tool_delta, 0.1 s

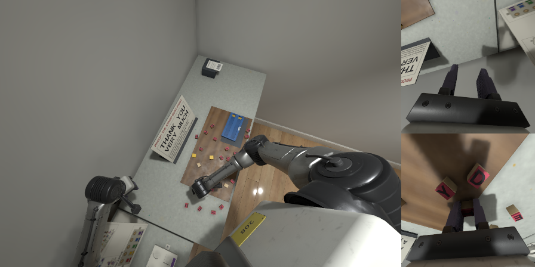R 2 933 15, 0 100 0, 33 0 -94, 23. L -299 668 7, 0 100 0, -77 0 -64, 40. Base. Head -40 69. Camera 966, 0 93 36, 100 0 0

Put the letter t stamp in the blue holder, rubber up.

R501499477500500499477 L500500500500500500500 B500500500
